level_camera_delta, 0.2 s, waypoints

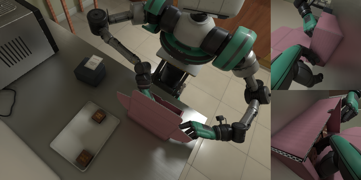R 75 653 253, -45 74 -50, 83 13 -55, 40, tips 13 18 125, 23 74 125, 6 72 125, -10 42 59, -22 41 53. L 254 651 152, -64 70 -32, 74 46 -49, 30, tips 15 -24 124, 24 -69 125, 6 -69 125, -10 -40 66, -22 -39 60. Base. Camera 1586, 7 86 51, 100 -8 0

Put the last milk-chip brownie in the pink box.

R503506497494500490485t502507499i500496499m500500500r500500500l500500500 L499501499500500500499t500500500i500500500m500500500r500500500l500500500 B500500500
